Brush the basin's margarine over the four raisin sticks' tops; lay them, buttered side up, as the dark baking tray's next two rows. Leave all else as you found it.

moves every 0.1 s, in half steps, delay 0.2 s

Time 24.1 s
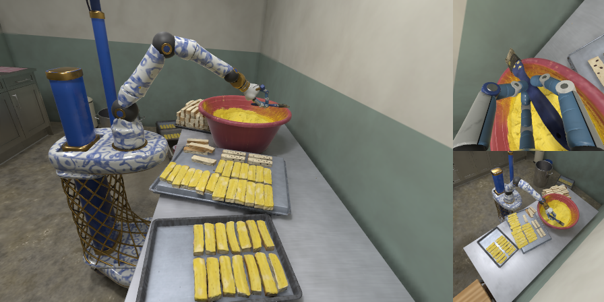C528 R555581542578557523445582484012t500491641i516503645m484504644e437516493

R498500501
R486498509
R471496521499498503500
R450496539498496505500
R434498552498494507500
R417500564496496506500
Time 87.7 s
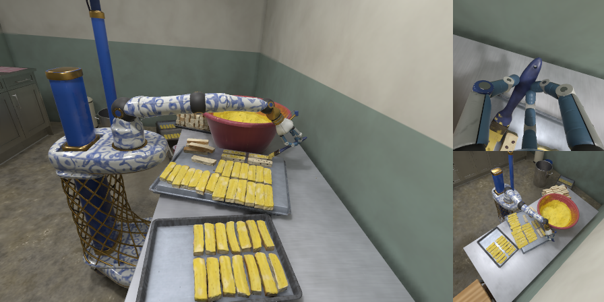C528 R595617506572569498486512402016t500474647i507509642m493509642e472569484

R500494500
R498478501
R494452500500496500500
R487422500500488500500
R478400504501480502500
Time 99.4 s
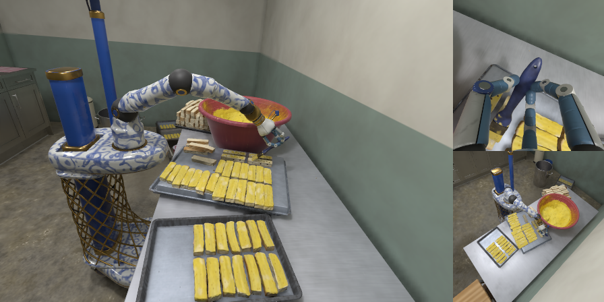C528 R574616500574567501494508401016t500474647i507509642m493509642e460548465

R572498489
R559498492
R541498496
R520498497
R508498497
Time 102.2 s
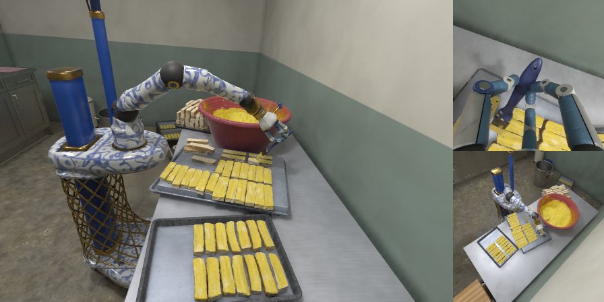C528 R568603487577564496487509401016t500474647i507508642m493509642e449535459

R380508452507512519500
R383510453507512521500e420454491
R398510458507510521500e429468487
R415508465507508521500
R438506476506506517500
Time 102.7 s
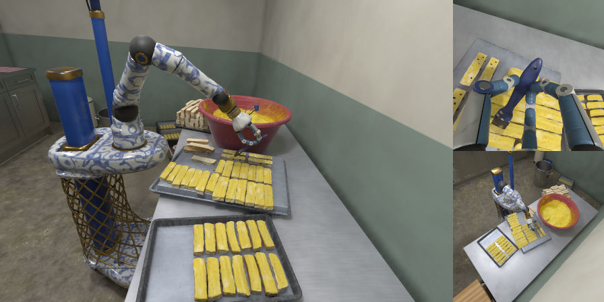C528 R533605473567574491475512404016t500474647i507508642m493509642e423516456

R460504485504504511500
R480504492
hold
R500500500501500502500
hold
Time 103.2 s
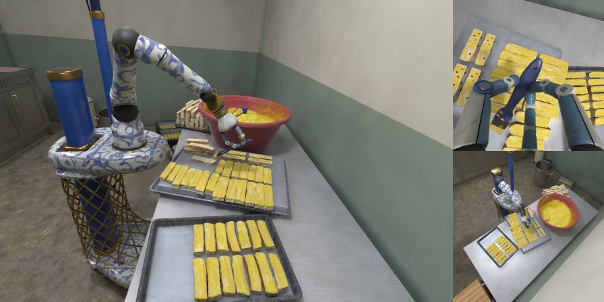C528 R520606468559580492470513406016t500474647i507508642m493509642e416514455

hold
hold
hold
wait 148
R488500513501506504500
R472502529503514508500
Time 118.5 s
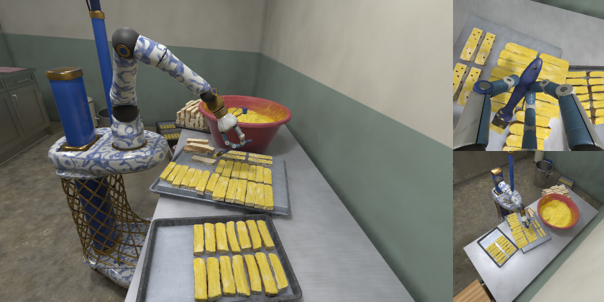C528 R521606468559580492470513406016t500474647i507508642m493509642e416514454

R453504551507524512500
R435508568511534517500
R423510581511542519500
R417512588511546517500
R413514589510548516500
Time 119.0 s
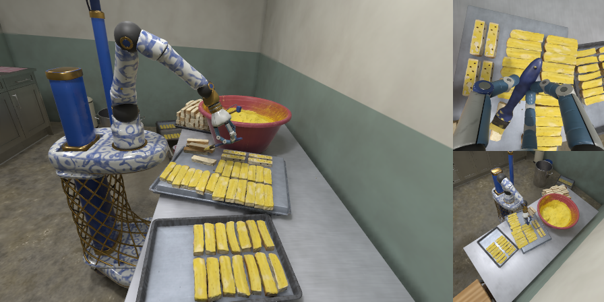C528 R509608480548587486449514415016t500474647i507508642m492509642e415510463

R413516589512548515500
R413516589511550513500
R415516588510548511500
R413518589510548511500
R411518590510548511500
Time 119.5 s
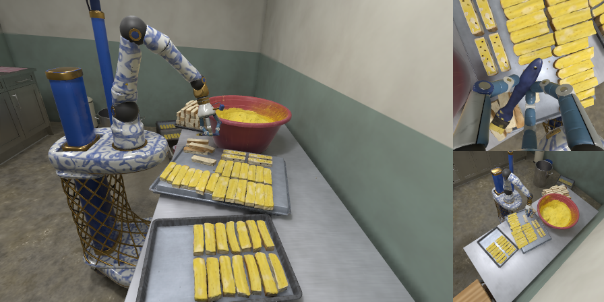C528 R485612504529593477416513447016t500474647i507508642m492509642e413505479

R413516589510546509500
R413516589509546507500
R414518591511544507500
R416520592511546507500
R418524591512546504500
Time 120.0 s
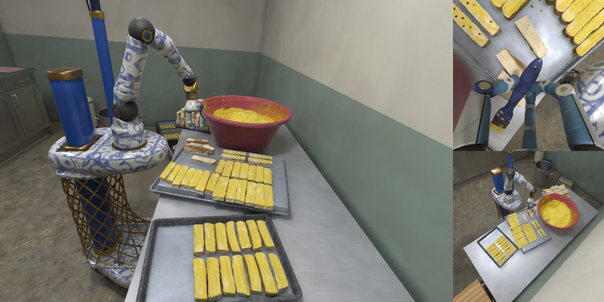C528 R458617530512596476401510492016t500474647i507508642m492509642e418506490

R420528595512548504500
R426532595514548503500
R435538596514550503500
R447546594515552501500
R459554592517552500500
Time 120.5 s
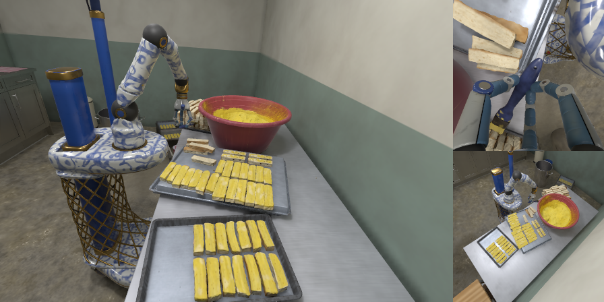C528 R438625555501599483407507537016t500474647i507508642m492509642e428511504

R476564587516550498500
R493572586516548496500
R506576576515542495500
R518574566513534495500
R525568551509522497500
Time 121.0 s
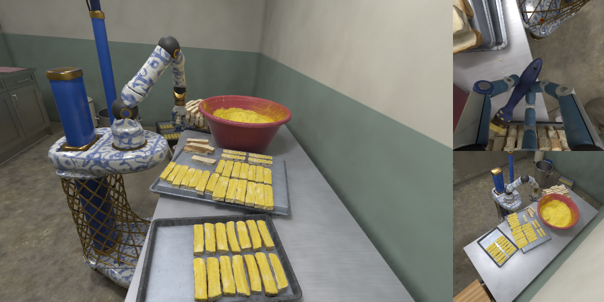C528 R432641577498600494430502571016t500474647i507508642m492509642e435520520

R529562538506512498500
R526554525504506499500
R521546516
R514534510
R509524507501500497500t500528485i499485496m502484495
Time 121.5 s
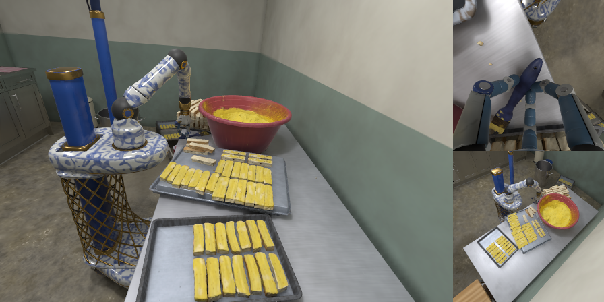C528 R439659588499600499442500581016t500474647i507508642m492509642e441535535

Rt500510496i499496499m501496499
Rt500499500i501500500m499500500
Rt500499500i501500500m499500500
Rt500499500i502500500m498500500
Rt500499499i503501500m497501500
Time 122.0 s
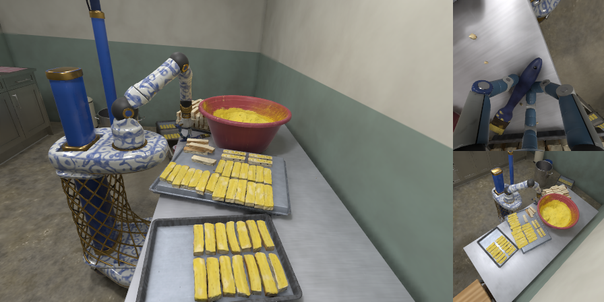C528 R440662589500600500442500581020t500471648i507510642m492510642e442537536

Rt500496499i509503501m491503501
Rt500493499i516506503m484506503
Rt500496500i515505504m485505504
Rt500501500i511504503m489503503
Ri506502502
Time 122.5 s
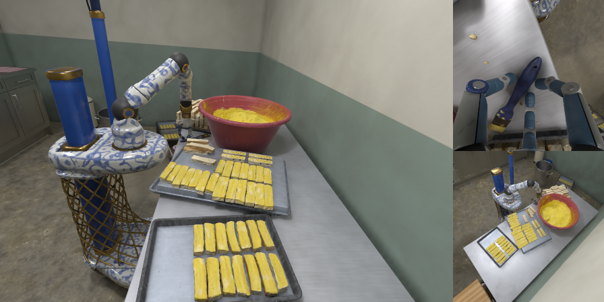C528 R440662589500600500442500581041t500465647i521514645m479515645e442537536

Rt500502500m497501501
Ri502500500
hold
Ri501500500m499500500
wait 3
R499484498502498499500
R499462496502494499500
